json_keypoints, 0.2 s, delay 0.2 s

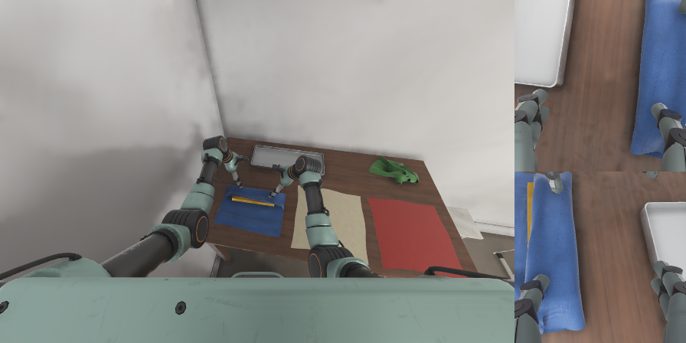R 554 -79 861, 25 44 -86, 96 -25 15, 126, tips 0 -73 146, 12 72 147, -12 72 147. L 605 70 864, 11 -38 -92, -98 10 -16, 126, tips 0 73 145, 12 -72 147, -12 -72 147. Base. Head 0 55. Camera 127 0 1558, 57 0 -82, 0 -100 0
{"right": {"points": [523.6, -131.3, 964.4, 484.2, -60.2, 849.8, 623.8, -97.1, 872.1], "thumb": [0.0, -72.9, 145.7], "index": [11.5, 72.3, 146.6], "middle": [-11.5, 72.1, 146.6]}, "left": {"points": [591.3, 115.7, 974.4, 533.2, 78.0, 852.1, 676.6, 62.9, 876.0], "thumb": [0.0, 72.9, 145.3], "index": [11.5, -72.2, 146.6], "middle": [-11.5, -72.0, 146.8]}, "base": [0.0, 0.0, 0.000], "head": [0.001, 0.959]}

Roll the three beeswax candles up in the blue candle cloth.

{"right": {"points": [522.9, -131.1, 963.5, 483.9, -59.9, 848.8, 623.4, -96.9, 871.4], "thumb": [0.0, -72.8, 145.8], "index": [11.5, 72.2, 146.7], "middle": [-11.5, 72.0, 146.7]}, "left": {"points": [590.3, 115.3, 972.1, 532.5, 77.6, 849.7, 675.8, 62.6, 873.9], "thumb": [0.0, 73.6, 145.8], "index": [11.5, -72.3, 146.6], "middle": [-11.5, -71.9, 146.9]}, "head": [0.002, 0.959]}
